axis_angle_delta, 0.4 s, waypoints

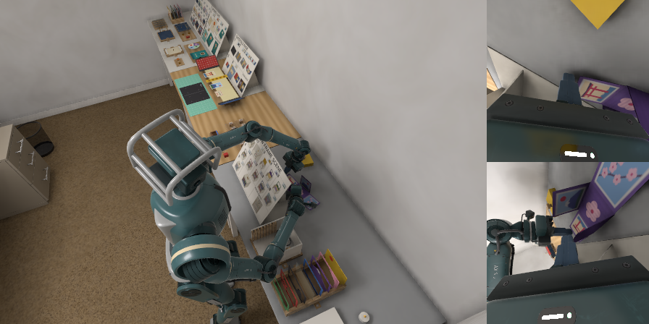R 498 212 93, 27 84 -47, -14 -45 -88, 0. L 494 372 22, -39 7 -92, 40 -88 -24, 0. Base. Camera 169 -608 1297, 7 65 -75, 98 -17 -6

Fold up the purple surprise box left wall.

right position: 0.2 -0.1 -0.9; rotation: -0.88 0.46 -0.13 0.7; gripper: 0.0
left position: 0.6 -0.9 0.2; rotation: -0.33 -0.66 -0.67 0.2; gripper: 0.0
base: 0.0 -0.1 0.0
